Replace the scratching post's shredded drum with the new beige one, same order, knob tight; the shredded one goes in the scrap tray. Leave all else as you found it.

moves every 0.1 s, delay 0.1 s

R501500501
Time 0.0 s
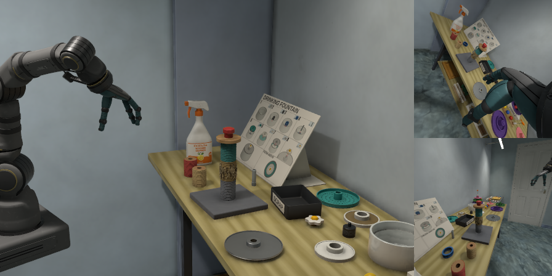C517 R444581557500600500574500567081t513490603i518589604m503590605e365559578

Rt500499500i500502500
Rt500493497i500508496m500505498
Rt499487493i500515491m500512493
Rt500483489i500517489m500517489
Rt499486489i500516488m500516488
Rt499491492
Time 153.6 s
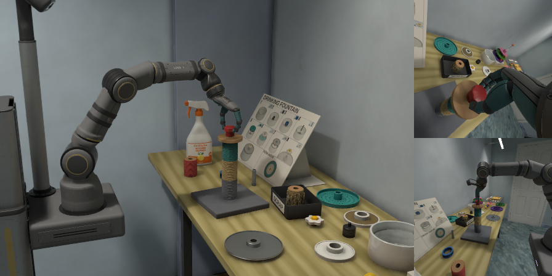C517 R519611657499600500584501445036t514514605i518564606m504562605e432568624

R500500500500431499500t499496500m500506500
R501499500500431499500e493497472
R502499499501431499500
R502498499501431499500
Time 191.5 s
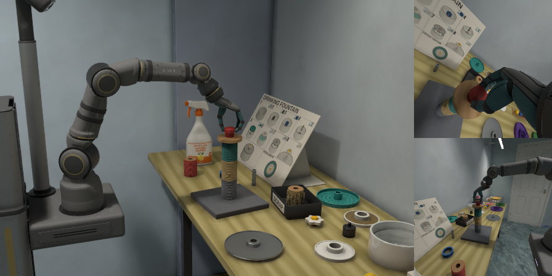C517 R519612657499600500600501503031t513518604i519561606m503561605e423563620

R500502500499561500500
R500502500499555500500e538524525
R500502500499546500500
R500502500499531500500
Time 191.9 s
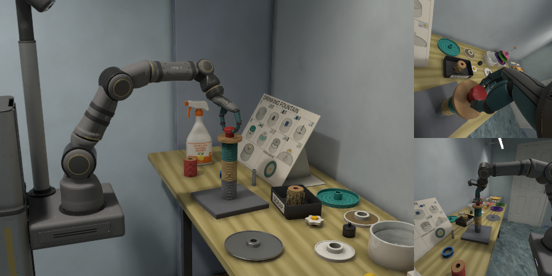C517 R519612657499600500577501437031t513517604i519561606m503561605e432568627

R500502500500518500500
hold
hold
hold
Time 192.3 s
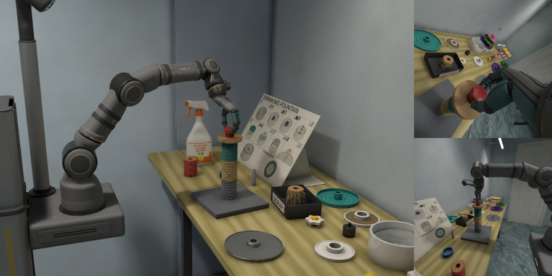C517 R519612657500600500558500419031t512517604i519561606m503561605e438573631

hold
Rt502513498i499490498m500495499
R500501500500499500500t501500500i500499500m500499500
R500501500500493500500t500499500i500501500m500501500
R499502500500483500500t500499500i500502500m500502500
R500502500500466501500t500499500i500502500m500502500
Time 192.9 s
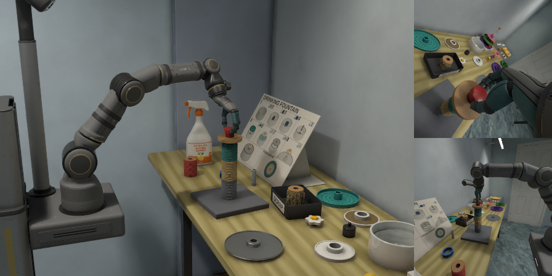C517 R519612657500600500558500419034t512515604i519562606m503561605e438573631

R500501499500450501500t500498500i500502500m500503500
R500499499500438500500t500492500i500508500m500509500
R499498499500433500500
R500498499500431499500t500495500i499505499m500505500
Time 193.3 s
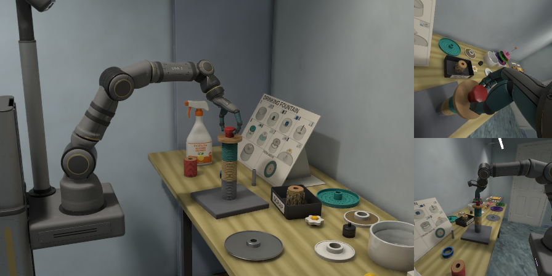C517 R519612657499600500587501451041t512512604i519566606m503566605e430566624

R501498499500431499500i499501499m500501500
R502498499500430499500t501500500
R502498499501430499500e514507471
R502498499501430499500
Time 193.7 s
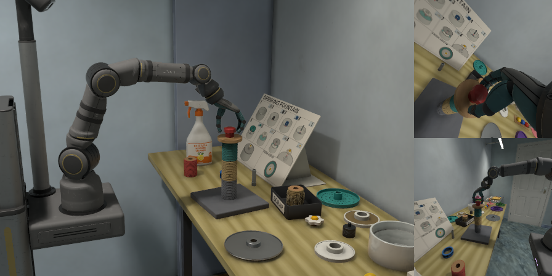C517 R518612657498600499598502521051t512508604i518571605m503571605e423563617

R502497499502430499500
R502496499502429499500
R501497500502430500500
R501499499502437500500
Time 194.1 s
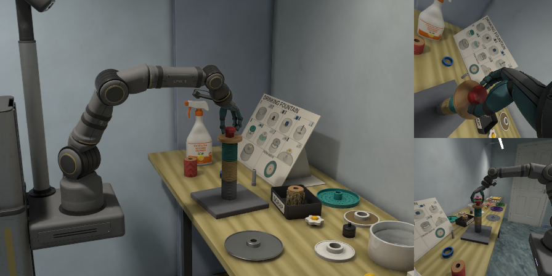C517 R519612657500600498558501582051t513508604i518571605m503571605e433568608

R501500499501448501500
R500501498501466501500
R500501499
R499501499500493500500
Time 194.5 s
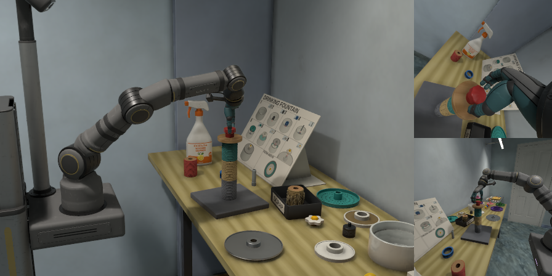C517 R519611657500600500501500600051t513508604i518571605m503571605e449582608

hold
hold
hold
R500499500t500503500i500496500m500497500
R500498500500501500500t500509500i500491500m500492500
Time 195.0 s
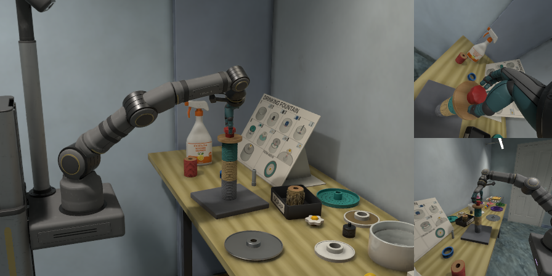C517 R519611657500600500495500600051t513508604i518571605m503571605e451583608

R500498500500506500500t500512500i500488500m500488500
R501500500500514500500t500511500i500488500m500488500
R500501499500529500500t500504500i500489500m500488500
R500501499500544500500t501509498i499496499m500499499
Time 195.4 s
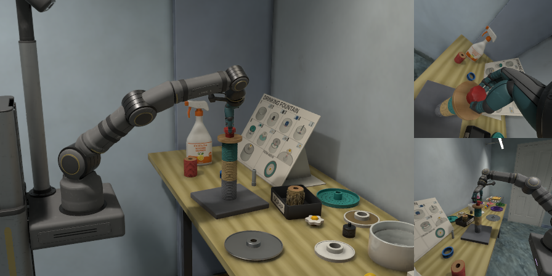C517 R519611657500600500500500600033t513515605i518561605m503561606e449582608

R500501498500555500500t503520495i499491497m501498498
R501502497500558500500t504529491i499486495m501495496
R501501498500549500500t505526492
R501501499501537500500t506527492i499482495m500489497
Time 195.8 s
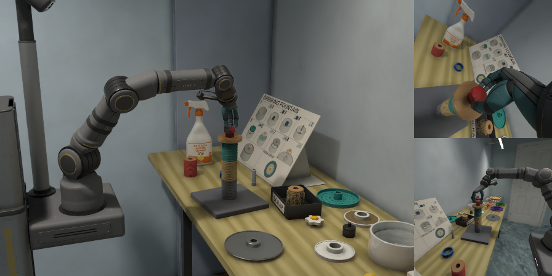C517 R519611657500600499547500588031t510517604i518561605m504561605e436570607

R501501499501528500500t507527492
R501501499500523500500t508527492i498481495
R501500499500494500500
hold
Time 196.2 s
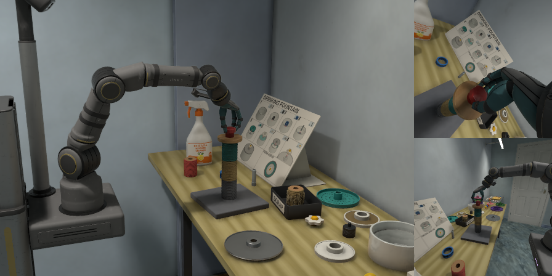C517 R519611657500600500575500566031t509517604i519560605m504561605e427565611

Rt509527491
hold
hold
R500500500500509500500
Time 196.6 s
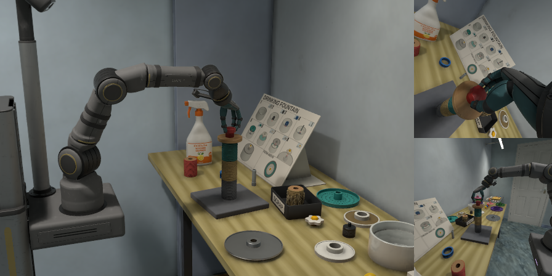C517 R519611657500600500568500573031t513517604i519561606m503560605e429566610

R500500500500517500500
R500500500500518500500
hold
hold
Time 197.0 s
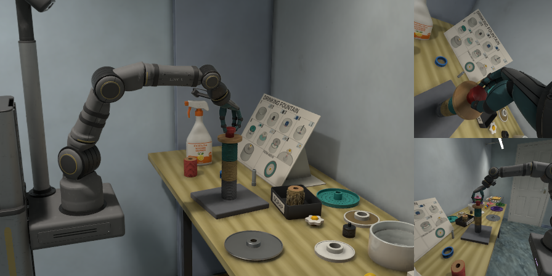C517 R519611657500600500576500565031t511517604i519560606m503561605e427565611

Rt509528491i498481494
hold
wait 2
Rt510528491
R501501499
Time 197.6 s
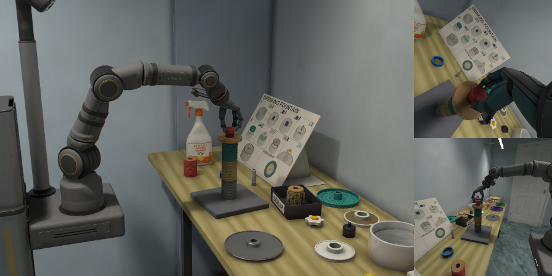C517 R519611657500600500578500562031t511517604i519560606m503561605e426565612

hold
hold
Rt505515497i498490498m500495499
R500500499t499500500i500499500m500500501
Rt500499500i500501500m500501500
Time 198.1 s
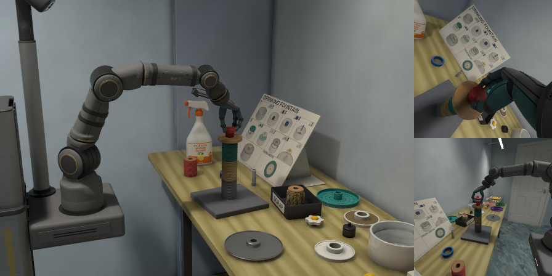C517 R519611657500600500578500562031t511517604i519560606m503560605e426565612

R500499499t500499500i500502500m500502500
R500491499t501499500i500502500m500502499
R499481499t501498500i500502500m500502500
R493467497t501493500i499507500m500507500
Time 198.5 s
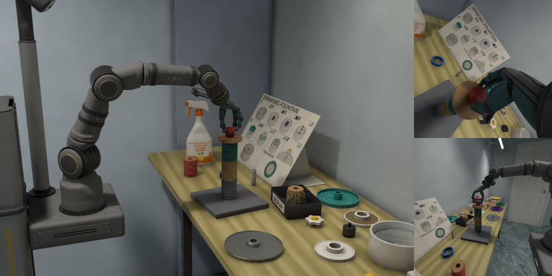C517 R519611657500600500579500562036t511515604i520563606m503563606e426565612

R484457494t501488500i499512500m500512500
R469459490t501485500i499515500m500516500
R458467486t501486500i499513499m500514499
R457479486m500508499
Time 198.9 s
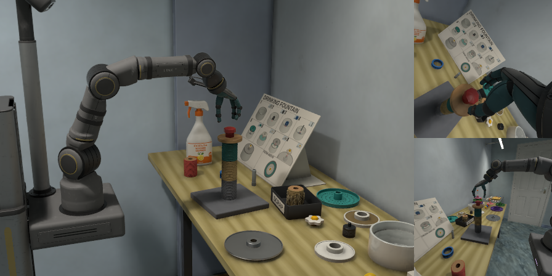C517 R515600655500600500579500561058t512504605i519575606m503575606e422563613

R465487488
R478493493t500499500
hold
R497499498
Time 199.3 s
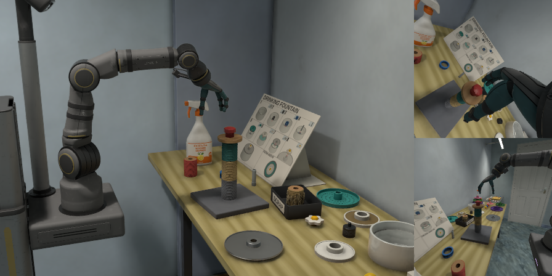C517 R503594652500600500579499561075t512495605i518582605m503583605e408560619

hold
hold
hold
hold
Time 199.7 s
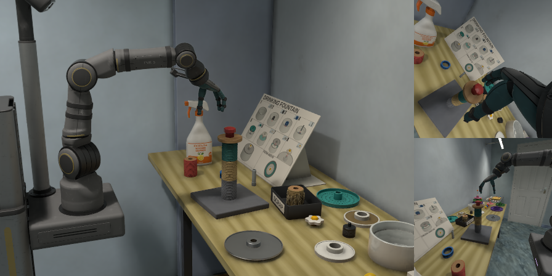C517 R502594651500600500579500561075t512495605i518583605m503583605e407560619

hold
hold
hold
hold
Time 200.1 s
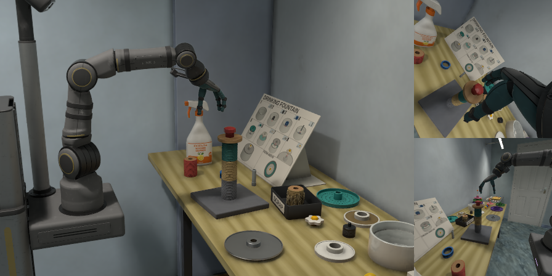C517 R502594651500600500579500561075t512495605i518583605m503583605e408560619

done
